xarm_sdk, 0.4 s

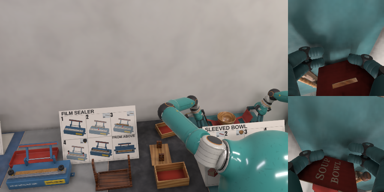R 623 -216 25, 13 42 -90, -95 -20 -23, 41, tips 0 -30 129, 12 29 131, -12 29 130. L 616 89 24, 16 -43 -89, 96 -15 24, 41, tips 0 30 129, 12 -28 131, -12 -28 131. Base. Camera -650 520 1094, 84 -4 -55, -6 -100 -3
right.set_servo_cartesian([622.5, -216.2, 24.5, -165.4, 22.3, -72.7])
right.set_gripper_position(278)
right.move_thumb(0.0, -29.6, 129.2)
right.move_index(11.5, 29.0, 130.7)
right.move_middle(-11.5, 28.6, 130.5)
left.set_servo_cartesian([616.0, 88.9, 23.6, 164.6, 22.6, 75.4])
left.set_gripper_position(276)
left.move_thumb(0.0, 29.7, 129.4)
left.move_index(11.5, -28.3, 130.6)
left.move_middle(-11.5, -28.2, 130.8)
base.move(0.0, 0.0, 0.0)

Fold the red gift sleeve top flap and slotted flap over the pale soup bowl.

right.set_servo_cartesian([624.8, -196.4, 22.1, -155.7, 19.7, -69.5])
right.set_gripper_position(308)
right.move_thumb(0.0, -31.9, 129.2)
right.move_index(11.5, 31.3, 130.5)
right.move_middle(-11.5, 31.0, 130.4)
left.set_servo_cartesian([619.0, 69.4, 21.3, 155.4, 19.8, 72.0])
left.set_gripper_position(305)
left.move_thumb(0.0, 32.0, 129.4)
left.move_index(11.5, -30.8, 130.5)
left.move_middle(-11.5, -30.6, 130.7)
base.move(0.0, 0.1, 0.0)
